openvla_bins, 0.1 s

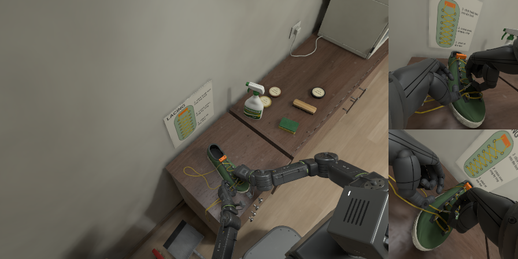R 215 233 1248, 4 40 92, -74 -60 29, 0, tips 14 32 91, 16 44 92, 5 37 57, -8 34 51, -18 33 46. L 181 264 1227, 55 -30 78, 74 61 -28, 5, tips 14 -26 91, 15 -52 91, 6 -37 62, -8 -34 56, -18 -33 50. Base. Camera 1295, -10 -50 -86

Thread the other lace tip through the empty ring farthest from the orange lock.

130 126 128 127 130 129 2 128 128 128 128 128 128 128 128 128 128 128 128 128 128 128 128 126 124 128 126 129 16 128 128 128 128 128 128 128 128 128 128 128 128 128 128 128 128 128 128
